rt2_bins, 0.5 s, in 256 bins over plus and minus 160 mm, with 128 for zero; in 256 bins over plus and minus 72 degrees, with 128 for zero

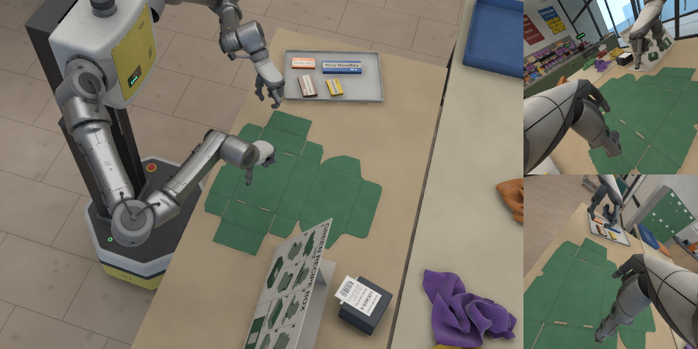R 544 -88 179, 2 -2 -100, 29 96 -1, 72, tips 9 -10 133, 17 110 135, 6 47 80, -10 44 71. L 481 164 178, 5 -23 -97, -89 43 -15, 25, tips 15 -22 124, 17 -79 124, 6 -47 79, -11 -43 70. Base. Camera 906 -1062 1713, -19 52 -83, 94 35 1

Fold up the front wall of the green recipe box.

0 133 161 73 127 128 150 76 128 128 128 128 128 128 128 128 128 128 128 128 86 45 68 116 125 118 182 128 129 127 128 126 128 128 128 128 128 128 128 128 128 128
